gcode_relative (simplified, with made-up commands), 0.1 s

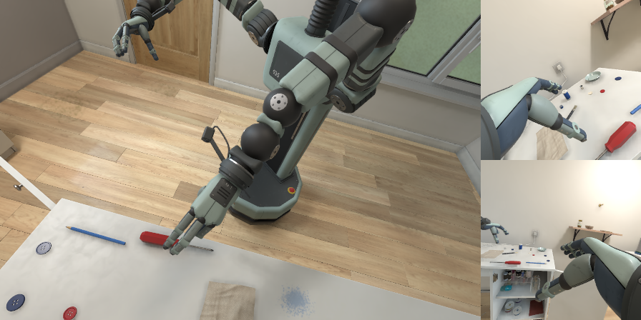R 549 -181 999, 11 79 -60, 88 20 43, 81, tips 13 -10 103, 18 89 104, 3 90 105, -11 90 102. L 658 301 942, 51 -10 -86, -73 -57 -36, 81, tips 13 11 103, 20 -89 104, 5 -89 105, -8 -34 55. Camera 716 444 1333, -46 -43 -78, -80 57 17

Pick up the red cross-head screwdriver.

T2 G91 G1 X9.2 Y-11.9 Z4.4 A1.1 B-0.4 C0.1 S80.6
